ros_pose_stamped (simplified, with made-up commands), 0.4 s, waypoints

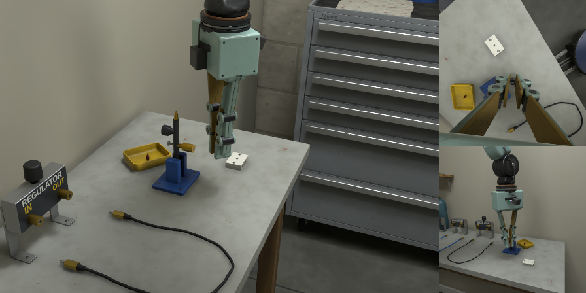R 694 -391 98, 1 -1 -100, -73 68 -1, 12. Camera 373 479 606, 30 -82 -48, -93 -36 3
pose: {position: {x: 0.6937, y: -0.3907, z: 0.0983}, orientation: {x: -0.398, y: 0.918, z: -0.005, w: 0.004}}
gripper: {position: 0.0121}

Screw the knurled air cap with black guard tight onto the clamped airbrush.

pose: {position: {x: 0.7253, y: -0.3891, z: 0.1783}, orientation: {x: -0.626, y: 0.780, z: 0.000, w: 0.000}}
gripper: {position: 0.0000}
